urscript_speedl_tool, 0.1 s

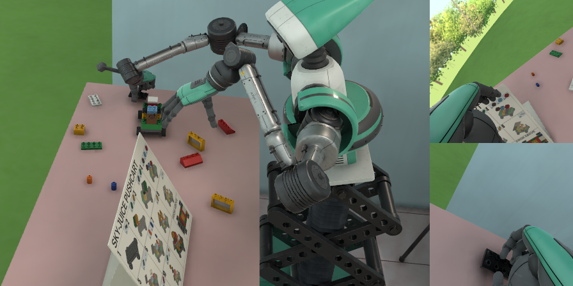R -161 1233 2060, 6 98 20, 29 -21 93, 14, tips 16 22 107, 19 58 108, 6 44 67, -10 41 59, -21 41 54. L 14 929 1441, 0 100 0, 100 0 -6, 96, tips 15 12 123, 21 -106 124, 4 -106 125, -12 -107 122, -28 -104 102. Base. Camera 1251, 5 57 82, 100 -8 0

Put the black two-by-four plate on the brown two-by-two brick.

speedl(in_tool([-0.006, 0.008, -0.055, 0.00, 0.00, 0.00]), a=5) # right
rq_move(228) # right
set_thumb([0.000, 0.000, 0.000]) # right
set_index([0.000, 0.000, 0.000]) # right
set_middle([0.000, 0.000, 0.000]) # right
set_ring([0.000, 0.000, 0.000]) # right
set_little([0.000, 0.000, 0.000]) # right
speedl(in_tool([0.000, 0.000, 0.000, 0.00, 0.00, 0.00]), a=5) # left
rq_move(0) # left
set_thumb([0.000, 0.000, 0.000]) # left
set_index([0.000, 0.000, 0.000]) # left
set_middle([0.000, 0.000, 0.000]) # left
set_ring([0.000, 0.000, 0.000]) # left
set_little([0.000, 0.000, 0.000]) # left
set_base([0.000, 0.000, 0.00])
